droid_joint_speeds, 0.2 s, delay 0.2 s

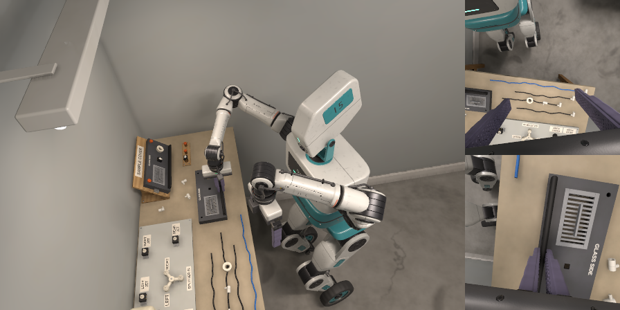R joints 121 53 -123 113 -76 76 -21, 417 -255 43, 1 -1 -100, 96 -26 1, 11. L joints 162 22 -134 72 151 -108 33, 390 200 397, 0 0 -100, 0 100 0, 128. Torso joints 308. Base. Camera 607 711 1384, -18 -64 -75, -92 39 -11

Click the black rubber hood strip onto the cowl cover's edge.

[0.01, 0.01, 0.01, 0.00, 0.01, 0.02, 0.00, 0.82, 0.00, 0.01, 0.00, 0.01, 0.00, 0.01, 0.00, 0.00, 0.002, 0.000, 0.000, 0.00]
